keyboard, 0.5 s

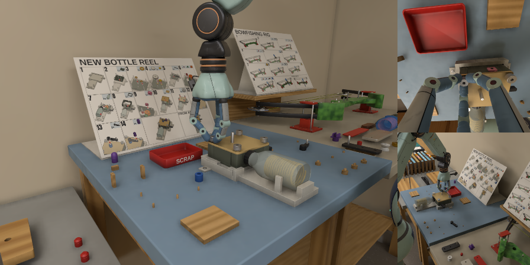R 31 167 583, 0 100 0, 100 0 5, 10, tips 0 -12 145, 11 6 146, -13 8 146. Base. Camera 243, 0 26 97, 100 1 0

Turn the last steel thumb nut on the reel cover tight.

> e6 x3 thumb -1 0 0 index 1 1 1
